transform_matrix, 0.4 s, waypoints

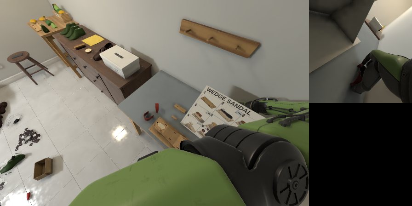R 239 -625 23, 13 -14 -98, 80 60 2, 46, tips 15 6 124, 15 89 125, 6 44 69, -10 41 62. Base. Head -22 58. Camera 114 -26 679, 49 -20 -85, -38 -93 0
matrix: -0.584 0.801 0.128 0.239 0.789 0.598 -0.140 -0.625 -0.189 0.019 -0.982 0.023; gripper: 0.046; thumb: 0.015 0.006 0.124; index: 0.015 0.089 0.125; middle: 0.006 0.044 0.069; ring: -0.010 0.041 0.062
base: 0.000 0.000 0.000
head: -0.385 1.012

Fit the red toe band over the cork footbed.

matrix: -0.584 0.801 0.128 0.239 0.789 0.598 -0.140 -0.626 -0.189 0.019 -0.982 0.042; gripper: 0.031; thumb: 0.015 0.010 0.124; index: 0.015 0.086 0.125; middle: 0.006 0.044 0.070
base: 0.000 0.000 -0.001
head: -0.386 1.006
